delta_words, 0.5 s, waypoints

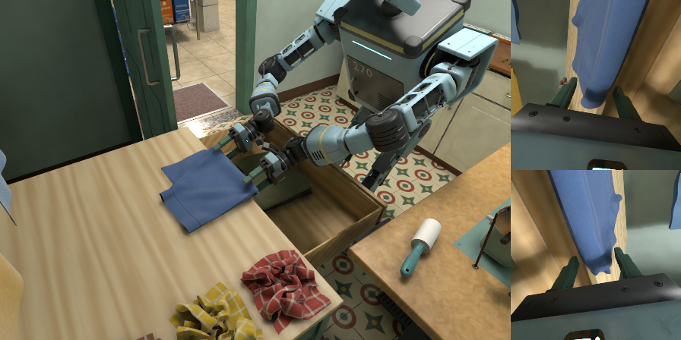R -95 793 944, -76 38 -53, -31 -93 -21, 66. L 17 789 779, -77 37 -52, 30 93 21, 66. Base. Camera 974, 3 68 74, 100 -4 0

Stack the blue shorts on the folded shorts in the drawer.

R right 0 close 40 L near 1 close 50 B500500500
